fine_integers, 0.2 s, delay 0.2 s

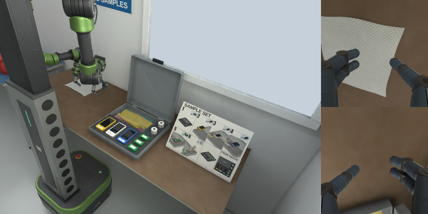R 363 19 87, 24 -1 -97, 97 0 24, 54, tips 0 -36 145, 12 35 147, -12 35 147. L 363 212 87, 24 -1 -97, -97 0 -24, 54, tips 0 36 146, 12 -35 147, -12 -35 147. Base. Camera -579 -1056 982, 70 40 -59, 55 -83 9
36275,1887,8716,20873,20852,2479,5366,0,-3576,14536,1151,3496,14650,-1151,3504,14665,36343,21241,8746,-20949,20987,-2619,5388,0,3621,14572,1151,-3473,14714,-1152,-3482,14716,0,0,0

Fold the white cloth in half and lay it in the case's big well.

36428,2695,8706,20937,20886,2564,5409,0,-3514,14541,1151,3530,14655,-1151,3538,14670,36523,21983,8671,-20902,20935,-2529,5446,0,3648,14575,1152,-3509,14718,-1152,-3518,14721,-3,-18,0
